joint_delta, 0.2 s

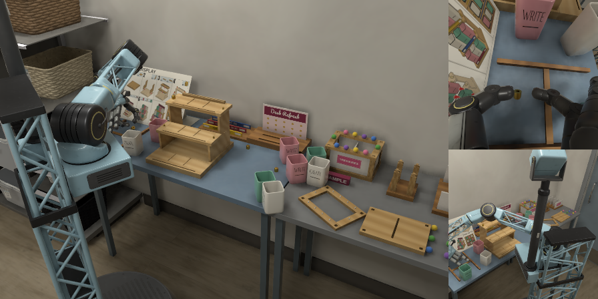R joints -46 81 50 64 -67 98 -110, 413 627 39, 20 -59 -78, -88 -45 12, 31, tips 0 -29 158, 30 125 157, 0 26 160, -30 124 158. Torso joints 598. Base. Camera -137 -1249 1020, 43 74 -52, 85 -52 -3

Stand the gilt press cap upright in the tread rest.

R499501499499499498500501t500500500i500500499m500500500r500501499 B500500500
